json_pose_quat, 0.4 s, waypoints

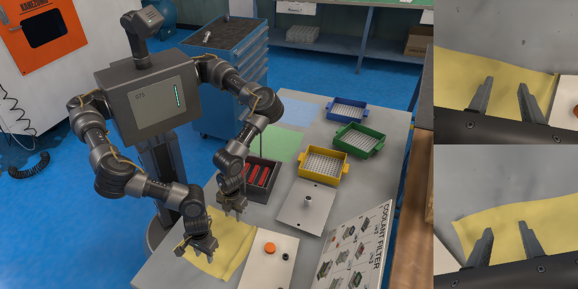R 587 -99 51, 0 0 -100, -90 -44 0, 41. L 500 79 50, 1 0 -100, 90 44 0, 40. Base. Camera 1153 -276 1041, -69 34 -64, 51 86 -9
{"right": {"position": [0.587, -0.099, 0.051], "rotation": [0.002, -0.848, 0.530, -0.001], "gripper": 0.041}, "left": {"position": [0.500, 0.079, 0.050], "rotation": [0.003, 0.531, 0.847, 0.000], "gripper": 0.040}, "base": [0.000, 0.000, 0.000]}

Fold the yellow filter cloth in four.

{"right": {"position": [0.565, -0.110, 0.048], "rotation": [0.001, -0.848, 0.530, 0.002]}, "left": {"position": [0.478, 0.068, 0.047], "rotation": [0.002, 0.531, 0.848, 0.000]}}
